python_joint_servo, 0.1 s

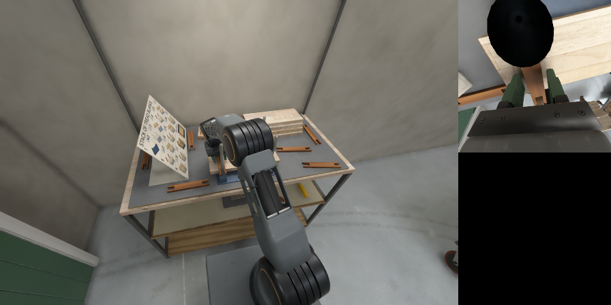R joints -12 45 81 -11 57 18, 588 81 107, 0 -17 -99, 0 -99 17, 42. Torso joints 497. Base. Head -12 46. Camera 19 150 727, 68 -14 -72, -20 -98 0
arm.servo_j([-0.210, 0.780, 1.410, -0.194, 1.000, 0.314])
arm.gripper.move(0.042)
torso.move(0.497)
base.move(0.000, 0.000, 0.000)
head.move(-0.203, 0.798)

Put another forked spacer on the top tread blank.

arm.servo_j([-0.217, 0.729, 1.409, -0.190, 1.046, 0.268])
head.move(-0.204, 0.797)
